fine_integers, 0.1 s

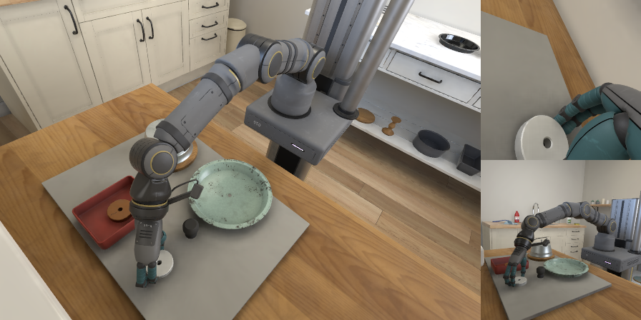R 692 76 26, 0 0 -100, 83 55 0, 49, tips 13 6 105, 18 66 106, 4 68 105. Base. Camera 786 279 555, -59 -35 -73, -61 78 12
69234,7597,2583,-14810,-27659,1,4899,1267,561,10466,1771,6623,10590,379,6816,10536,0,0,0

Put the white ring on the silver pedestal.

68446,6885,3977,-14567,-27787,14,2981,1370,2473,10265,1774,5634,10388,378,6348,10439,9,6,-3
